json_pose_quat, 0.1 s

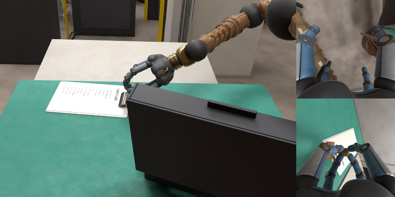R 872 -188 115, 85 5 -53, 25 -91 32, 25, tips 0 -22 179, 22 1 178, 0 22 178, -23 0 179. L 420 612 278, 10 -3 -99, 47 -88 7, 195, tips 0 110 179, 110 0 179, 0 -110 179, -110 0 179. Camera 885 918 814, -6 -82 -56, -100 4 5
{"right": {"position": [0.872, -0.188, 0.115], "rotation": [0.081, 0.852, 0.192, 0.480], "gripper": 0.025, "thumb": [0.000, -0.022, 0.179], "index": [0.022, 0.001, 0.178], "middle": [0.000, 0.022, 0.178], "ring": [-0.023, 0.000, 0.179]}, "left": {"position": [0.420, 0.612, 0.278], "rotation": [0.026, 0.968, 0.246, 0.044], "gripper": 0.195, "thumb": [0.000, 0.110, 0.179], "index": [0.110, 0.000, 0.179], "middle": [0.000, -0.110, 0.179], "ring": [-0.110, 0.000, 0.179]}}

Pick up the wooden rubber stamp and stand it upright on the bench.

{"right": {"position": [0.858, -0.192, 0.115], "rotation": [0.104, 0.817, 0.243, 0.512], "gripper": 0.010, "thumb": [0.000, -0.014, 0.174], "index": [0.010, 0.001, 0.172], "middle": [-0.001, 0.010, 0.172], "ring": [-0.007, 0.000, 0.170]}, "left": {"position": [0.420, 0.612, 0.279], "rotation": [0.026, 0.968, 0.246, 0.045]}}
